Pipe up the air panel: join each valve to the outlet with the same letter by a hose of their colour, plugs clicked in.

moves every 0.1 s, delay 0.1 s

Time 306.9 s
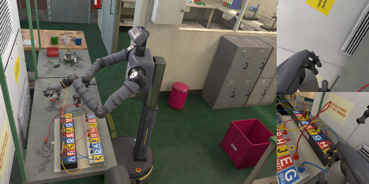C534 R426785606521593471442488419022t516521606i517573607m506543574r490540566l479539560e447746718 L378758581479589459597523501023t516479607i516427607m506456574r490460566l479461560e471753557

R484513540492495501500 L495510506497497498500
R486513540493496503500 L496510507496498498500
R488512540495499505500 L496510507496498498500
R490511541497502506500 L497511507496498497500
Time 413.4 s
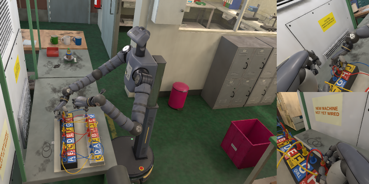C534 R402793570543572445429490431005t518533606i518561607m506544571r490541564l478539556e446753677 L435746554474593526591532475035t515487611i515419612m507457575r490460566l479461560e530759531

R500495500512501508500t499498501i500501501m500500502
R500496500514501508500i500499500r500500501
R500495500514500508500i500499500m500500502l501500502
R500495500513500509500
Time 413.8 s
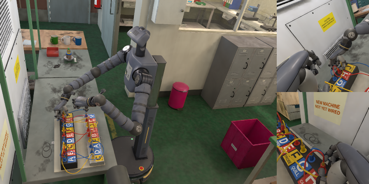C534 R402791571533585459429494430009t517530607i518564608m506544573r490540566l478539558e442748678 L435746554474593526591532475035t515487611i515419612m507457575r490460566l479461560e530759531

R500496500513501509500
R501496500514501508500
R501496500514501508500t500501499e493481490
R500496499513501508500e492477491
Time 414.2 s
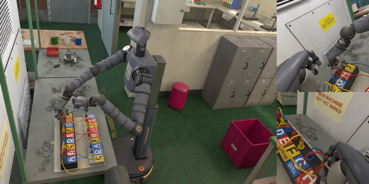C534 R401790571520595477429498430009t517530607i518564608m506544574r490540566l479539560e439743675 L435746554474593526591532475035t515487611i515419612m507457575r490460566l479461560e530759531

R500497500509500506500t500501500e494483492
hold
hold
R500500501500500500500
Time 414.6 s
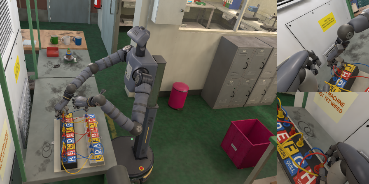C534 R401789572512598487429500430007t517531607i518564608m506544574r490540566l479539560e437736672 L435746554474593526591532475035t515487611i515419612m507457575r490460566l479461560e530759531

hold
Rt500501500i500498500
Rt500504500i500495500
Ri501495500
Rt500504500i501495500
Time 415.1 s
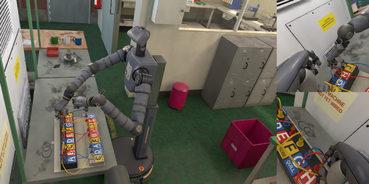C534 R401789572512598487429500430004t518533607i518561608m506544574r490540566l479539560e437736672 L435746554474593526591532475035t515487611i515419612m507457575r490460566l479461560e530759531

Ri501495500
Ri500495500
Rt500502500i500499500
R500500500t500499499i500498499
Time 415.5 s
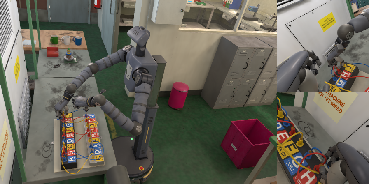C534 R401789572512598487429500430000t518536607i519556609m506544574r490540566l479539560e437736672 L435746554474593526591532475035t515487611i515419612m507457575r490460566l479461560e530759531

Rt501509494i502489493m500500498r500500498l500500498
Rt502518488i504481487m500500497r500500497
Rt503523483i505477482m500500497l501500497
Rt503524483m500500497r500500497
